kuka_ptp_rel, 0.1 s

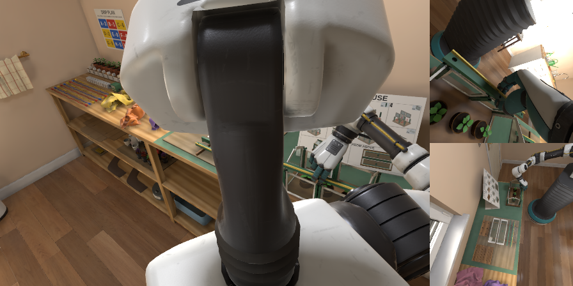R joints 16 60 96 102 -102 -107, 395 -408 930, 28 12 -95, -44 90 -2, 13, tips 14 33 124, 24 60 126, 6 61 126, -10 43 56, -22 42 50. Torso joints 354. Base. Camera -121 49 1555, 79 -20 -58, -33 -93 -13

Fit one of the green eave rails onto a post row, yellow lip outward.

PTP_REL {A1 -0.57, A2 0.47, A3 -0.08, A4 0.64, A5 1.05, A6 -0.22}
GRIP(0.0)
